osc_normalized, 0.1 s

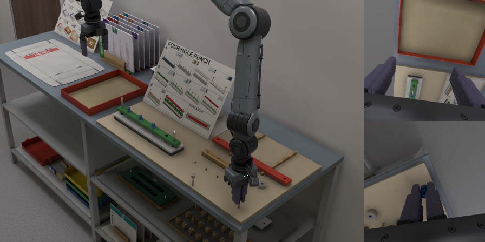R -50 -648 93, 0 -1 -100, -98 22 0, 12. L 40 291 266, 0 0 -100, 100 0 0, 94. Base. Camera -1023 -1422 1145, 58 62 -53, 74 -67 2

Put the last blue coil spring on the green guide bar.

[0.022, 0.125, 0.069, 0.002, -0.011, -0.033, 0.99, 0.000, 0.000, 0.000, 0.000, 0.000, 0.000, -1.00, 0.000, 0.000, 0.000]
